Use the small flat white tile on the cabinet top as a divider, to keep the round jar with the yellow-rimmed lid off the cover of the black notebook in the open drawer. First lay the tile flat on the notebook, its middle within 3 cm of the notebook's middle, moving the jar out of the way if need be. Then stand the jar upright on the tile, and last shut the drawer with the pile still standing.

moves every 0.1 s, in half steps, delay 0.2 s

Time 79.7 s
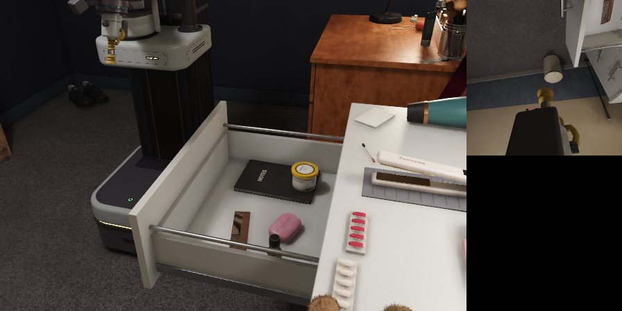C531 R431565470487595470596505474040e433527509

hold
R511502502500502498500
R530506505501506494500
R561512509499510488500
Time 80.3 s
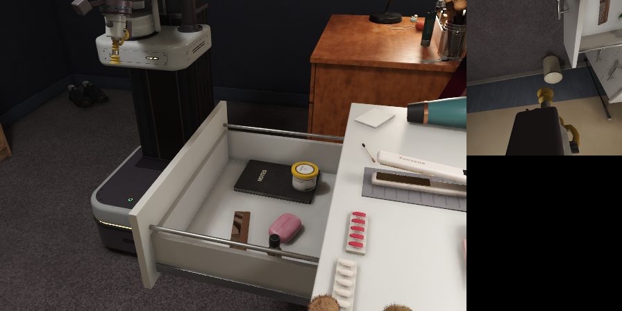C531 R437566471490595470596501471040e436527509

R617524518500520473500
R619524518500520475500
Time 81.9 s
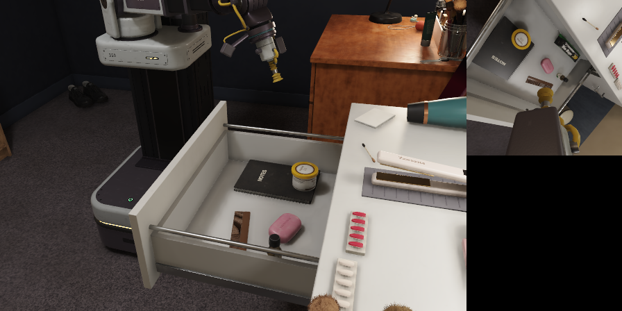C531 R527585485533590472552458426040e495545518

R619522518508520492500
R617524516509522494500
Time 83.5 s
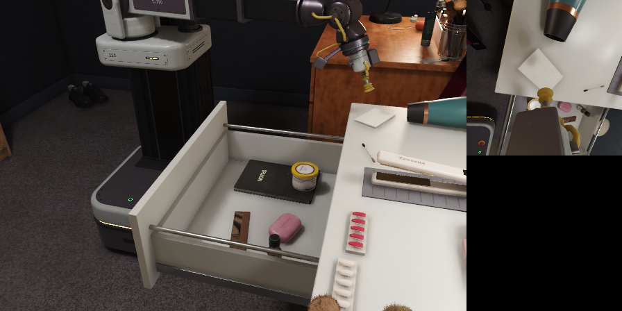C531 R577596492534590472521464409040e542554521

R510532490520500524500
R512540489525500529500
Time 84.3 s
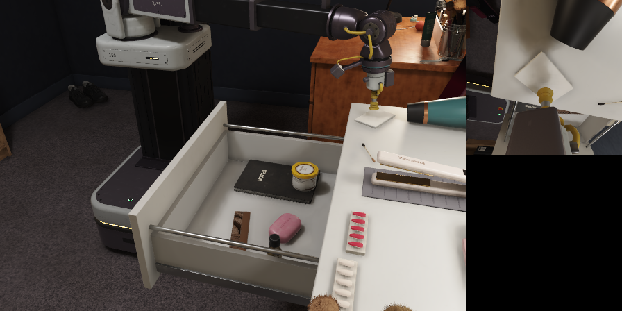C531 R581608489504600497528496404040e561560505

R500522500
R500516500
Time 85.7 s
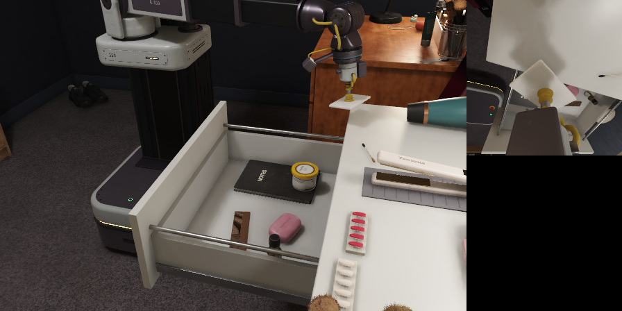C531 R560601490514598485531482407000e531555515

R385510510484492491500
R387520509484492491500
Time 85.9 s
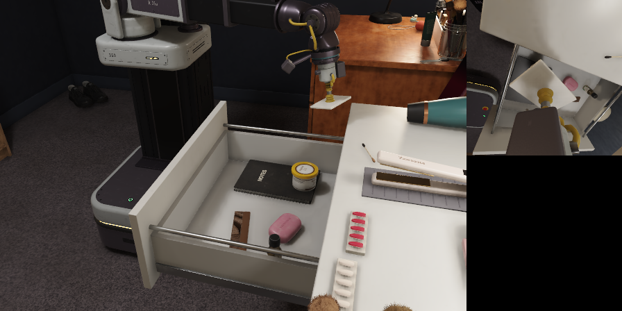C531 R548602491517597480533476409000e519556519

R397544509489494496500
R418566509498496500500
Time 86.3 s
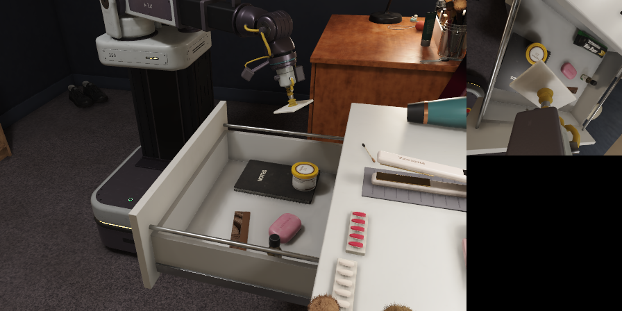C531 R527607493523594473536466413000e499564525

R490614500516500515500
R498608500515500513500
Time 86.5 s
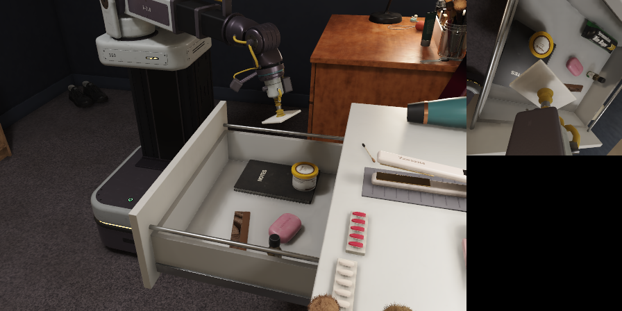C531 R523617494520595476537470412000e497572524

R500586500513500511500
R500562500510500508500
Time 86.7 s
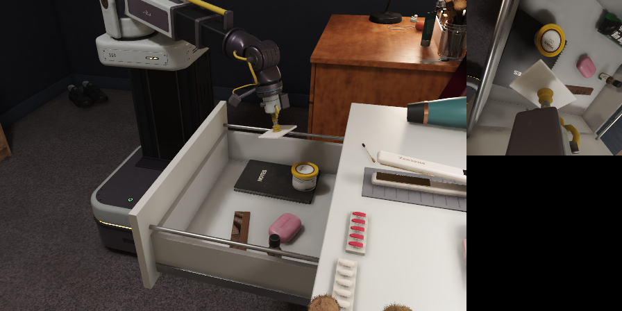C531 R522628494516597481539476411000e499580521

R500532500
hold
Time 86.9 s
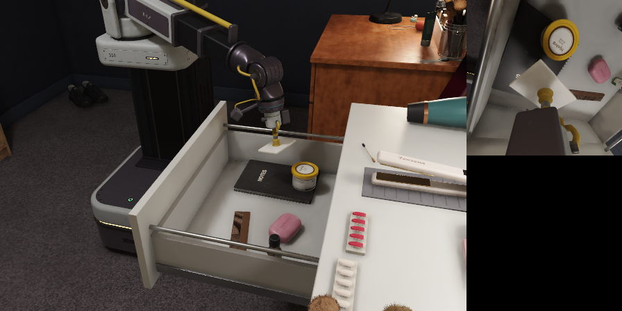C531 R522636494512598485540481410000e501585519

hold
hold
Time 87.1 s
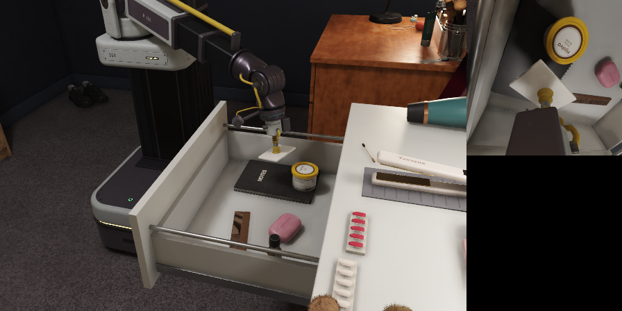C531 R522639494511598487540483410000e501587519

R500500500
R498510500502500502500
R498530500507500505500
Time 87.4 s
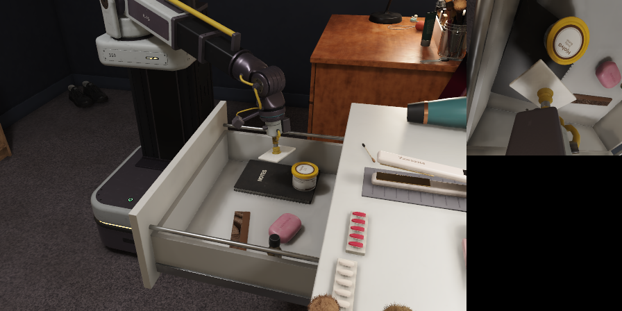C531 R522639494511598486540483410000e501587519

R498554498512500509500
R500578498518500514500
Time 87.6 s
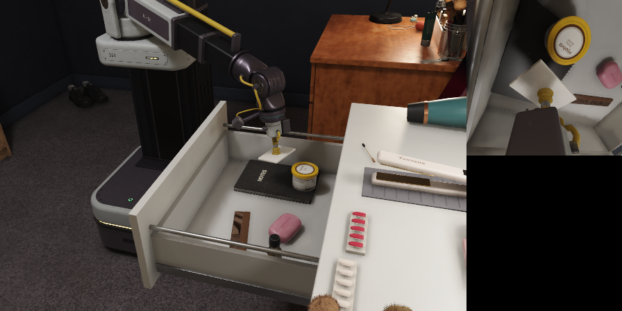C531 R522641494510599488540485409000e501588518

R500580498518500514500
R500566500513500511500
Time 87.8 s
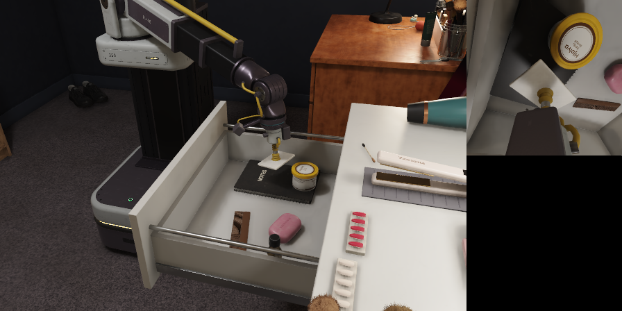C531 R522648494506600493540492409000e503594515

R498542500508500506500
R498530500
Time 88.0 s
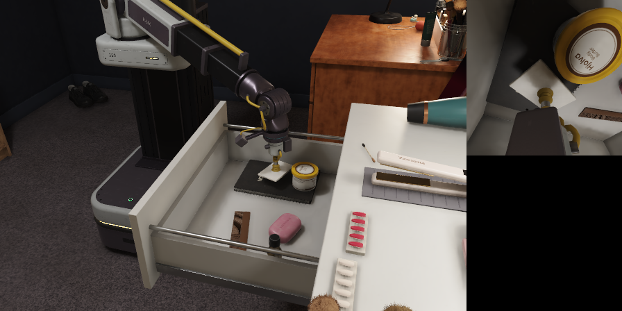C531 R522655493502600499541498409000e506600513

R500518500
R500508500
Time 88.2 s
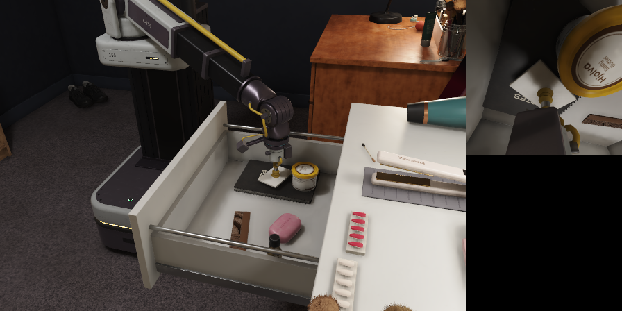C531 R522658493500600500541500409000e506603512

hold
hold
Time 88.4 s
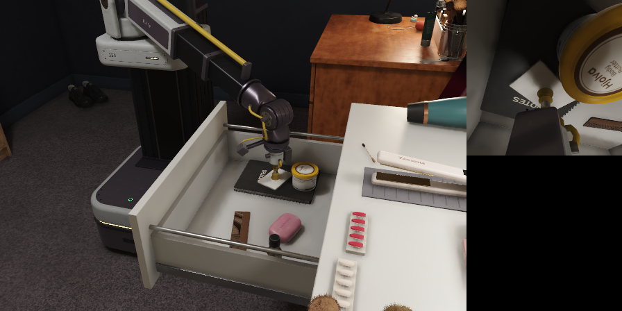C531 R522659493500600500541500409000e506604512

R500504500500500500530
hold
hold
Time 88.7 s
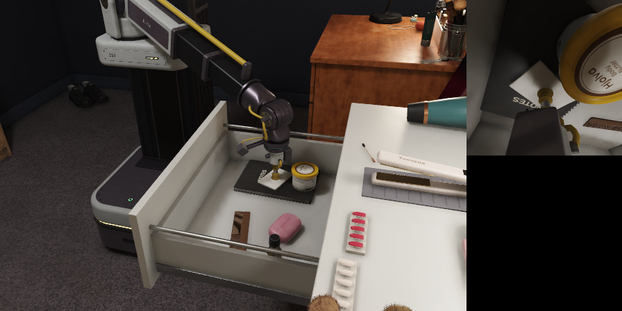C531 R522659493500600500541500409000e506604512

hold
hold
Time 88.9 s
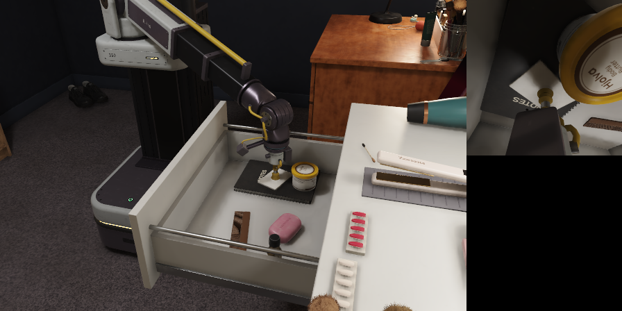C531 R522659493500600500541500409040e506604512

hold
R500492500
R500476500
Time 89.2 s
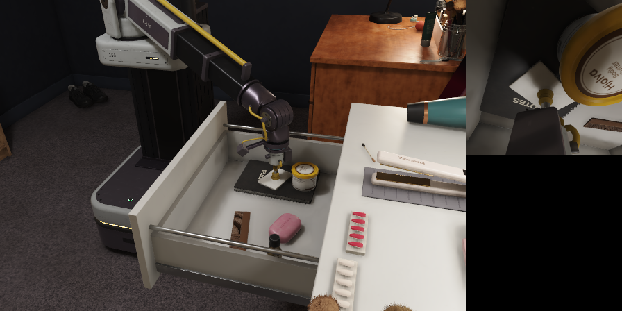C531 R522659493500600500541500409040e506604512

R500450500
R502424500
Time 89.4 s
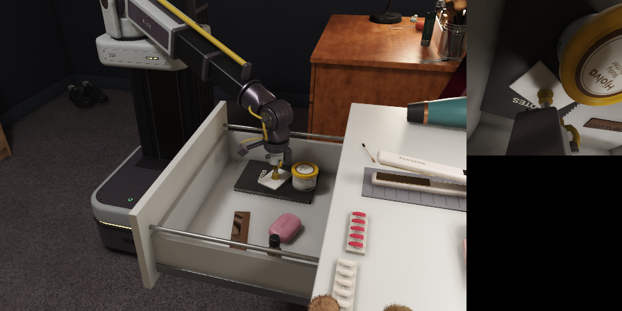C531 R522658493500600500541500409040e506603512

R513410495
R534412486
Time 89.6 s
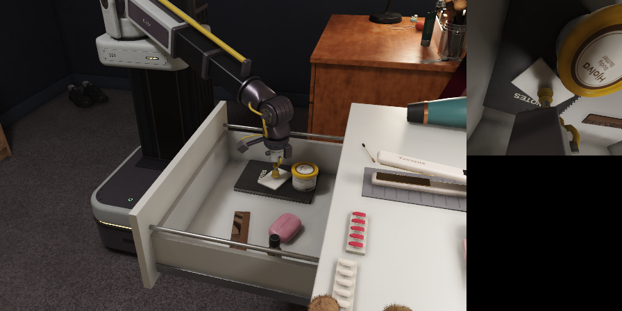C531 R522653493500600500541500409040e506597512

R558432476
R579462468
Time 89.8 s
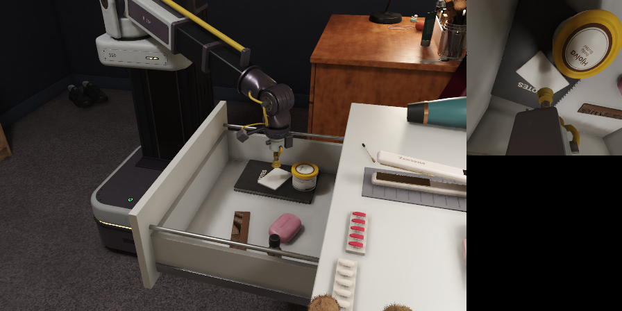C531 R523644493500600500541500409040e508589511

R579486468
R564500473
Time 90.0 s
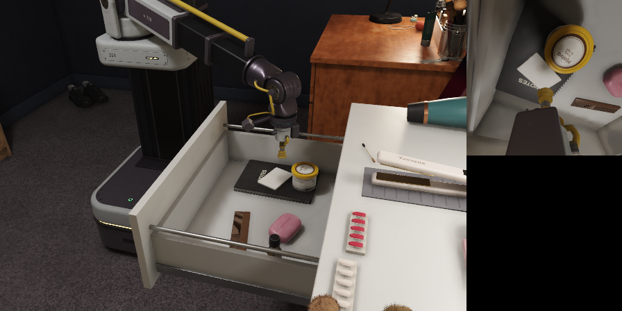C531 R529638490500600500541500409040e515585508

R538500485
R519500494
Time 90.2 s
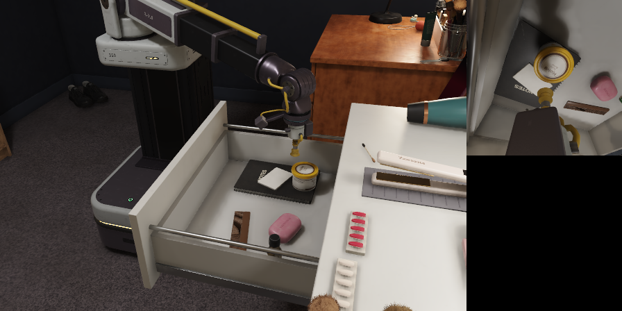C531 R537637487500600500541500409040e521585505

hold
hold
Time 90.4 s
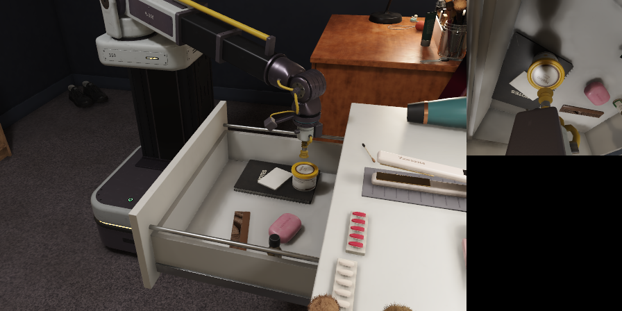C531 R540637486500600500541500409040e524586504

hold
R498516500
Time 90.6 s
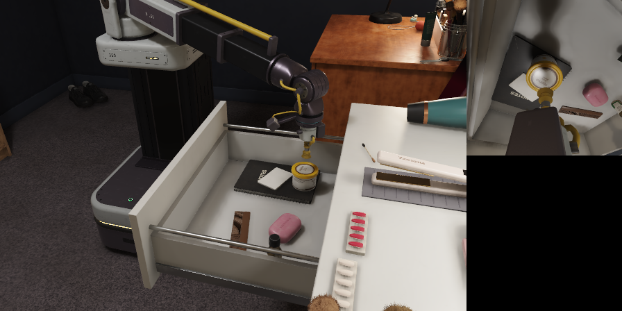C531 R540637486500600500541500409040e524586504

R498534500500500500460
R498544500
R500540500
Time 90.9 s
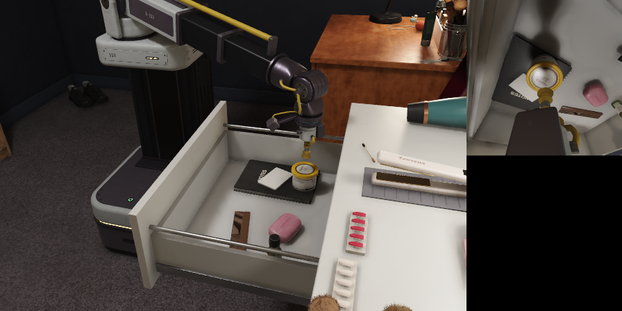C531 R540639486500600500541500409040e523588504

R500532500
R500526500
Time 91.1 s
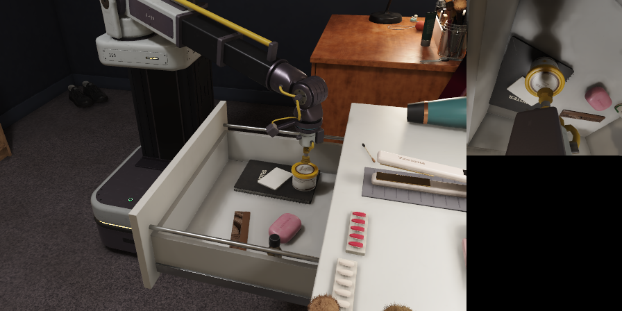C531 R540643486500600500541500409000e523592504

R500516500
hold
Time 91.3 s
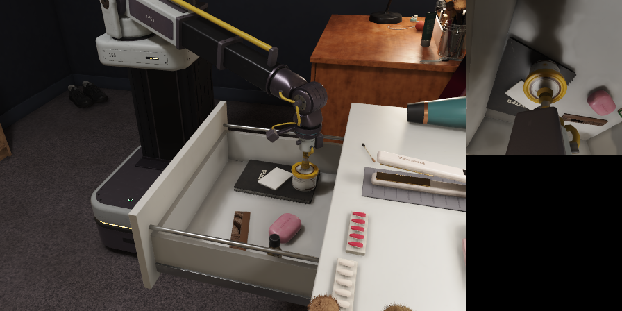C531 R540646486500600500541500409000e524594504

hold
R498490500
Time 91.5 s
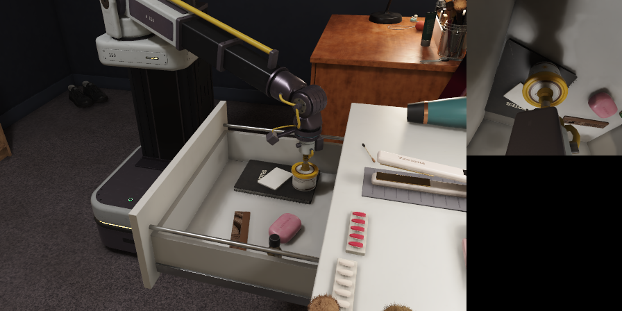C531 R540647486500600500541500409000e524594504

R494472501
R476460510
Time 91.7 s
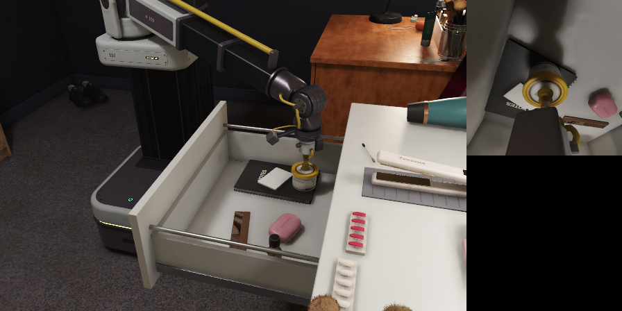C531 R540647486500600500541500409000e524594504

R453462521
R431478530
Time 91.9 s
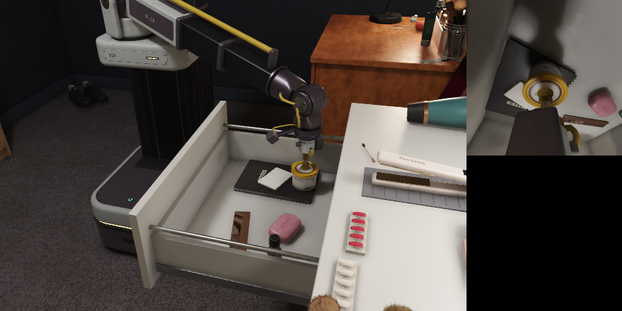C531 R540644486500600500541500409000e522591504

R423494532
R432504528
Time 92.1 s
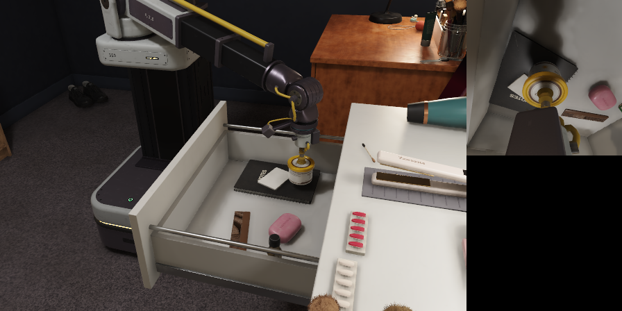C531 R535641488500600500541500409000e516588507

R450504522
R474502510
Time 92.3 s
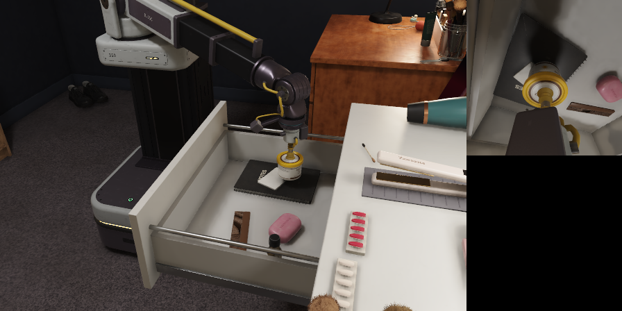C531 R527641491500600500540500409000e509589511

R488500503
hold
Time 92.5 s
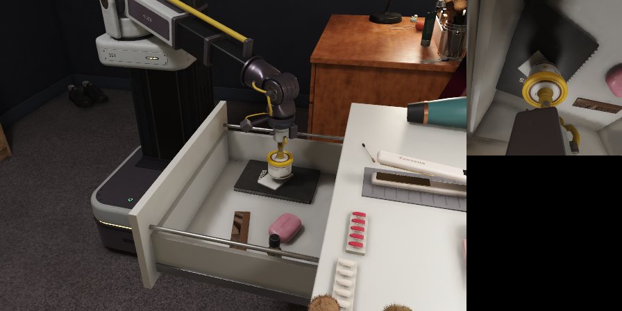C531 R523641493500600500541500409000e506589512

hold
R500508500
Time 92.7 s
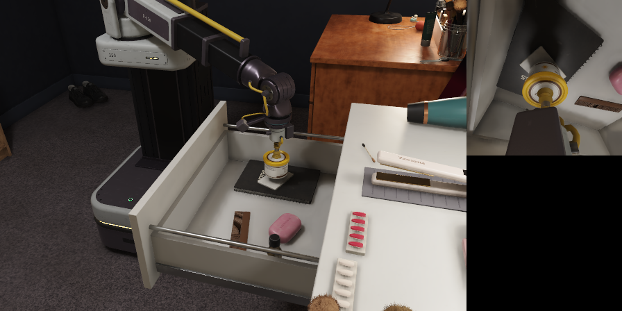C531 R522641493500600500541500409000e506589512

R500516502
R500522502
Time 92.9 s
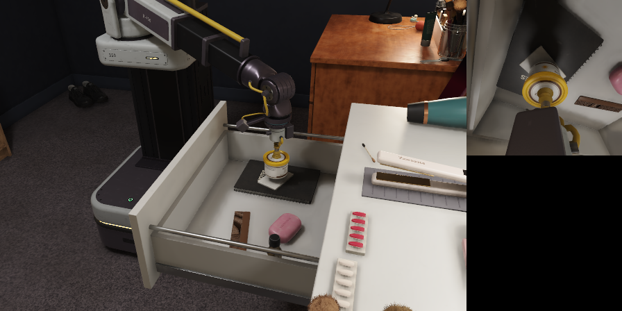C531 R522642493500600500541500409000e506589512

R500520502
R500514500
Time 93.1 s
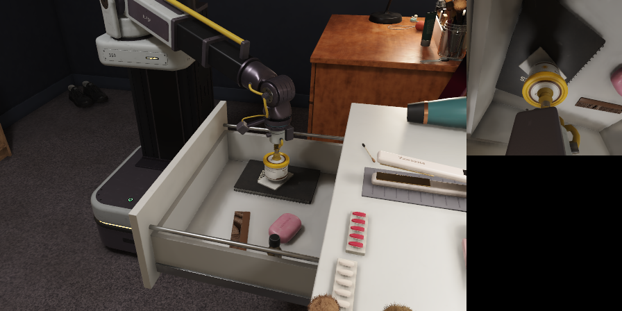C531 R522644494500600500541500409000e506591512

hold
hold
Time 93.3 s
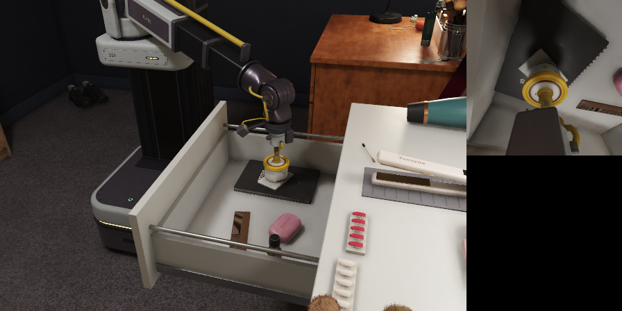C531 R522646494500600500541500409000e506592512

R500504500500500500530
hold
hold
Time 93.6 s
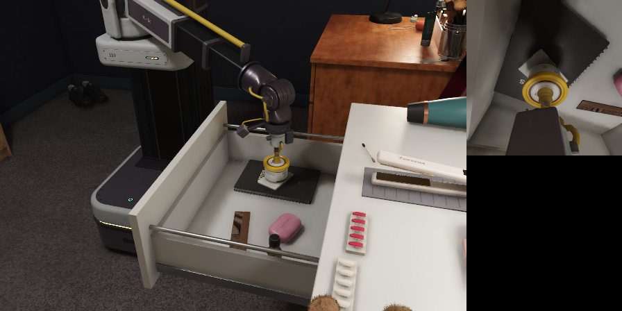C531 R522646494500600500541500409000e506592512

hold
hold
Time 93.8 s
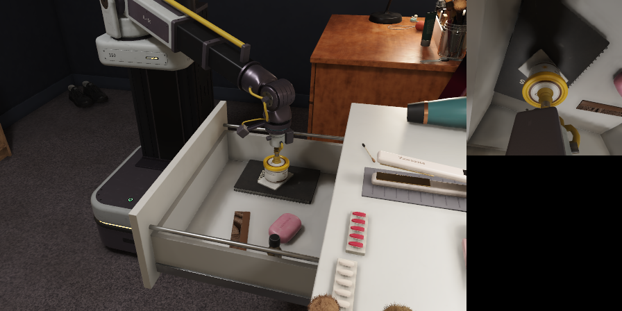C531 R522646494500600500541500409040e506593512

hold
R500490500
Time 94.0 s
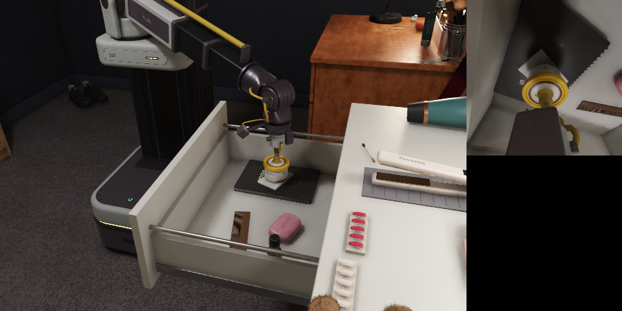C531 R522646494500600500541500409040e506593512

R500472500498500498500
R494446499495500497500
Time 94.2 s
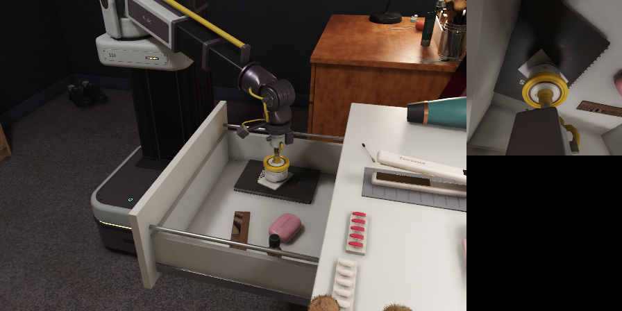C531 R522646494500600500541500409040e506592512

R481420498492500494500
R465412498489504488500
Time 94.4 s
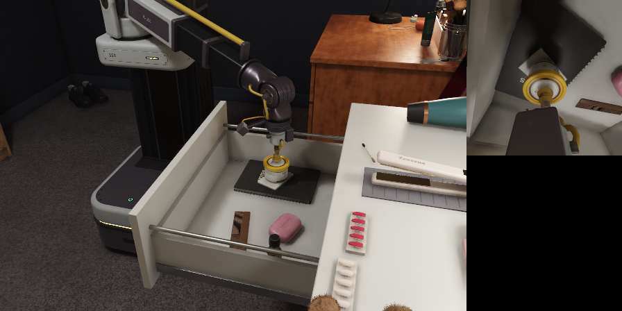C531 R522641493501600499540498409040e506588513

R450420497483510481500
R436432496478516476500
